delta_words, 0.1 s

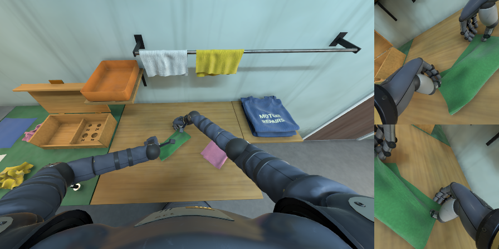R -59 738 478, -2 100 -3, -82 0 57, 24, tips 15 27 124, 21 66 125, 4 67 125, -13 65 122, -27 67 110. L -184 714 335, 2 100 5, 44 3 -90, 0, tips 16 -43 122, 21 -57 125, 4 -57 124, -13 -54 122, -28 -56 109. Base. Head -3 54. Camera 1554, 0 81 58, 100 0 0

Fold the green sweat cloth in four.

R right 2 down 1 near 1 close 6t500502500i500497500m500498500r500498500l500498500 L right 0t500494498i499507498m500501499r500500500l500500500 B500500500 E500500
